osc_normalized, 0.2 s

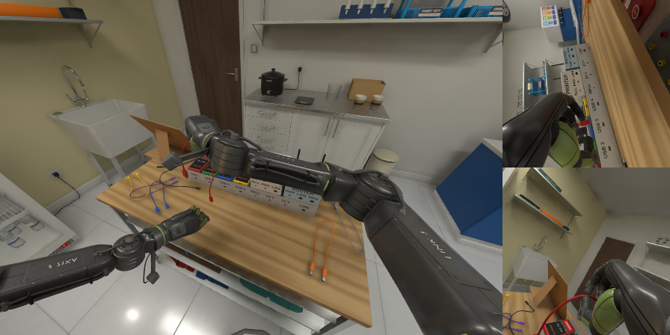R 529 215 378, 51 51 -70, 62 34 70, 0, tips 18 38 106, 19 51 107, 7 45 63, -10 43 56, -22 42 51. L 457 236 107, 86 11 -51, -19 98 -11, 16, tips 17 -25 106, 17 -69 108, 6 -44 75, -10 -40 66, -21 -39 59. Base. Head 4 39. Camera 109 9 629, 77 5 -63, 7 -100 0

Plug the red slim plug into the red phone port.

[0.004, 0.016, -0.018, 0.001, -0.004, 0.004, 1.00, 0.000, 0.000, 0.000, 0.000, 0.000, 0.000, 0.000, 0.000, 0.000, 0.000, 0.000, 0.000, 0.000, 0.000, 0.000, 0.058, -0.102, -0.098, 0.136, -0.075, -0.200, 0.66, 0.000, 0.000, 0.000, 0.000, 0.000, 0.000, 0.000, 0.000, 0.000, 0.000, 0.000, 0.000, 0.000, 0.000, 0.000, 0.000, 0.000, 0.000, 0.000, 0.000]
